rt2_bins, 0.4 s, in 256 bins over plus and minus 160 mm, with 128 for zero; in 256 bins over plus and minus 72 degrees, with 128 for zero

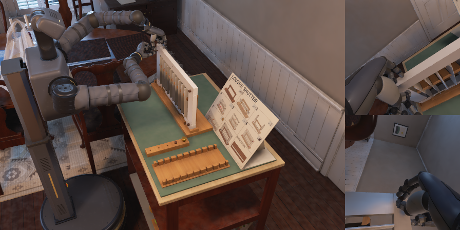R 609 209 276, 94 15 -29, -2 92 40, 5, tips 15 37 124, 23 56 124, 6 58 125, -10 43 56, -22 42 51. L 633 163 318, 5 -1 -100, -100 0 -5, 21, tips 15 -23 124, 15 -74 125, 6 -43 75, -10 -40 66, -22 -39 59. Base. Camera 48 -1435 1191, 30 72 -63, 92 -39 -1

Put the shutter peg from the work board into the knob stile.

0 130 128 129 125 131 127 255 128 128 128 128 128 128 128 128 128 128 128 128 128 128 128 128 128 128 128 128 128 240 128 128 128 128 130 127 128 128 128 128 128 128 128 128 128 128 128 128
